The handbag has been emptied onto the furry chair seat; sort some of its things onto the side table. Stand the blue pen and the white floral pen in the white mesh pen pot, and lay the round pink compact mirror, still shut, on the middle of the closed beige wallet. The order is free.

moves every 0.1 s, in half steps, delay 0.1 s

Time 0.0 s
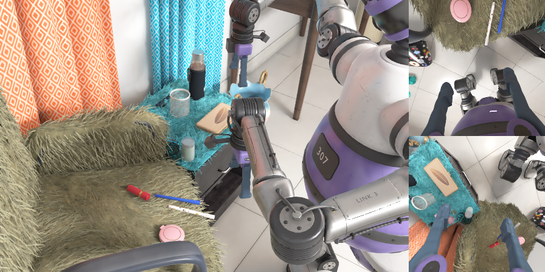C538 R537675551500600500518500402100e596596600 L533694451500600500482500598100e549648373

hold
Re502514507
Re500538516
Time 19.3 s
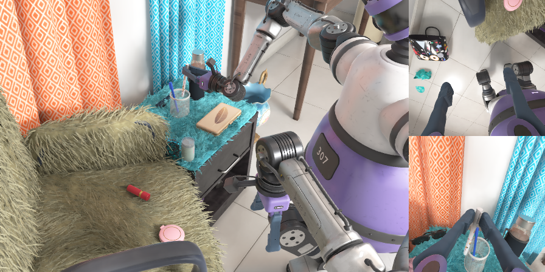C538 R493698607422497563563504578010e576637603 L542682402500600500482500598100e576641331

R494518550508500497500
R497512529
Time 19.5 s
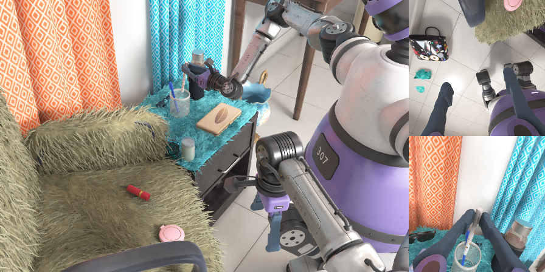C538 R492700613422495563563500578010e576638602 L542682402500600500482500598100e576641331

R499504510500500500500
hold
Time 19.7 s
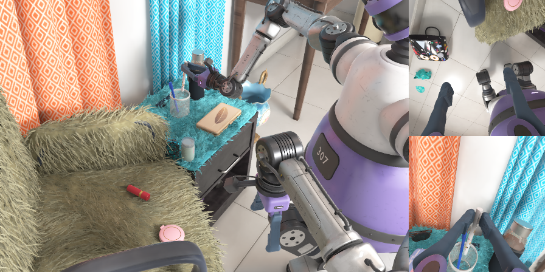C538 R492701614422496563563499578010e576638602 L542682402500600500482500598100e576641331

R500500497
hold
hold
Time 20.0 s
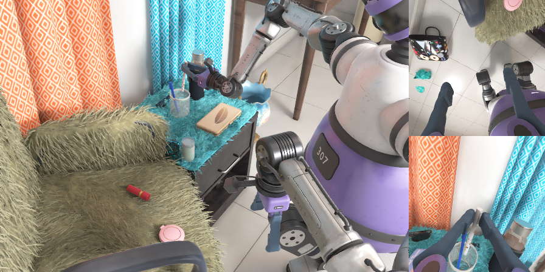C538 R492701614422495563563500578010e575638602 L542682402500600500482500598100e576641331

hold
R498500499
hold
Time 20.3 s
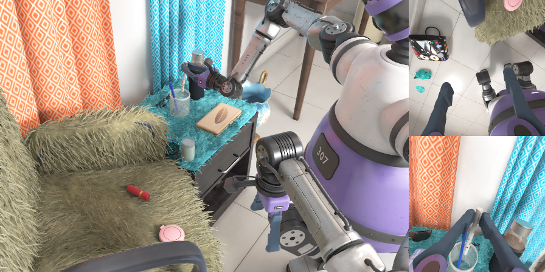C538 R492701614422495563563500578010e575638602 L542682402500600500482500598100e576641331

hold
hold
R500522500
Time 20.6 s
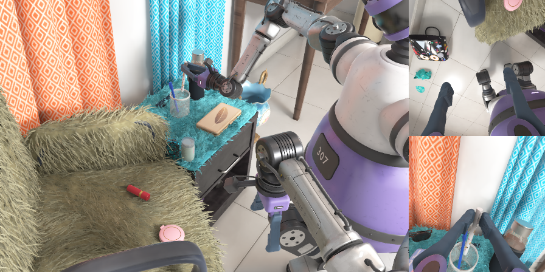C538 R492701614422495563563500578010e575638602 L542682402500600500482500598100e576641331

R499548502
R499568502500502500500
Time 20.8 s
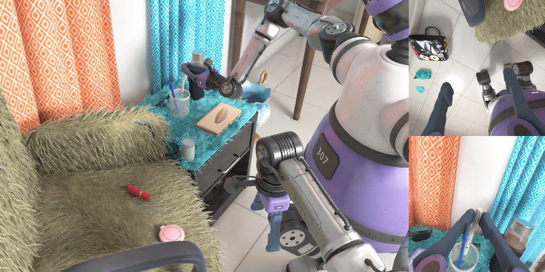C538 R492702613422495563563500578010e574639602 L542682402500600500482500598100e576641331

R500574500
R501570498
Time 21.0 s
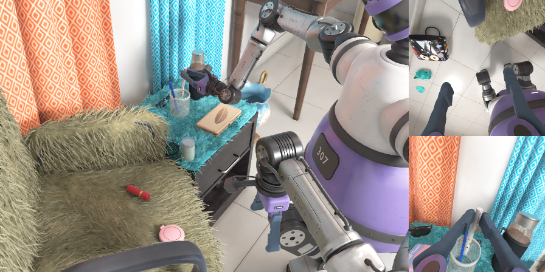C538 R492710614422495563563500578010e569643599 L542682402500600500482500598100e576641331

R500562500
R500550500
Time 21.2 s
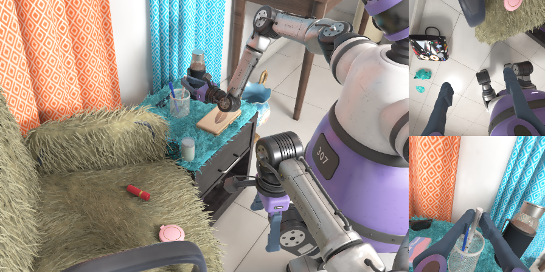C538 R492718614423495563563500577010e565648596 L542682402500600500482500598100e576641331

R500540500
R500530500
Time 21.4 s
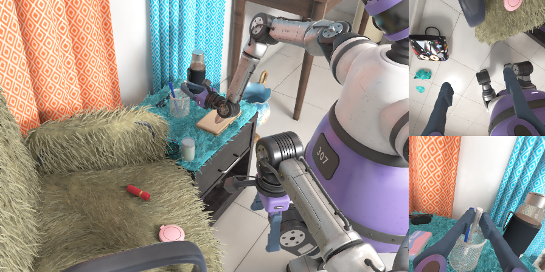C538 R492723614423495563563500577010e562652593 L542682402500600500482500598100e576641331

R500520500
R500510500
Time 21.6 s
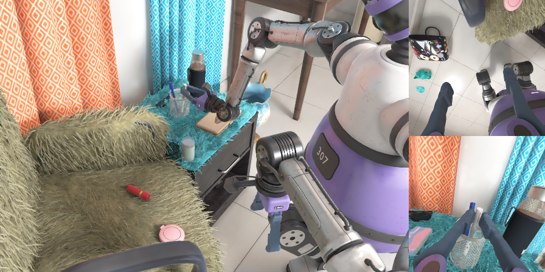C538 R492727614423495563563500577010e561656591 L542682402500600500482500598100e576641331

hold
hold
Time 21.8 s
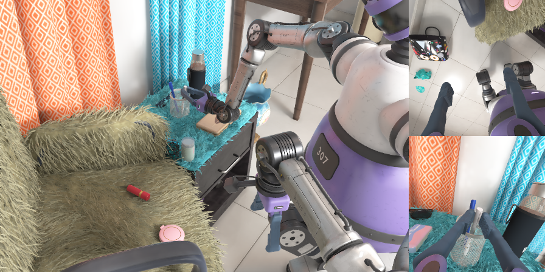C538 R492728614423495563563500577010e561656591 L542682402500600500482500598100e576641331

R500500500500500500540
R500500500500500500540
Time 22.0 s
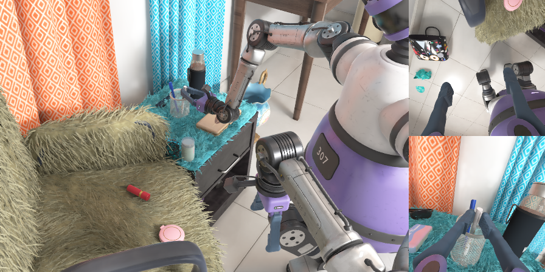C538 R492728614423495563563500577010e561656591 L542682402500600500482500598100e576641331

R500500500500500500540
R501500498500500500540
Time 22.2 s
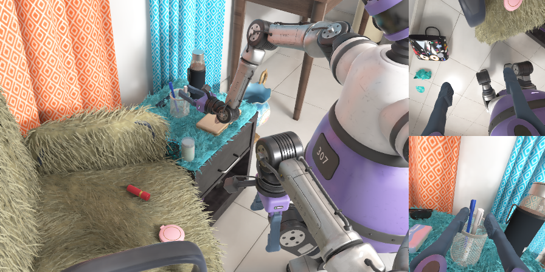C538 R492728614423495563563500577052e561656591 L542682402500600500482500598100e576641331

R500500500500500500540
R500500500500500500527
